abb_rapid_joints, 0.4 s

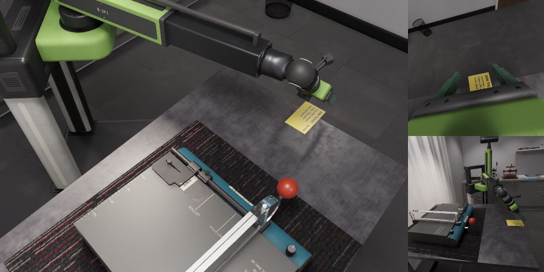R joints 34 273 40 -83 -82, 823 -324 73, 46 47 -76, 72 -70 0, 89. Torso joints 667. Camera 439 -1163 909, 2 63 -77, 100 -4 -1
MoveAbsJ [34.1,272.5,40.5,-83.4,-82.4], vmax, fine, tool0;
g_MoveTo 89.0;
Set_torso [666.9];

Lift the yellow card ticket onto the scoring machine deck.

MoveAbsJ [34.0,272.7,40.1,-83.4,-82.3], vmax, fine, tool0;
Set_torso [631.5];
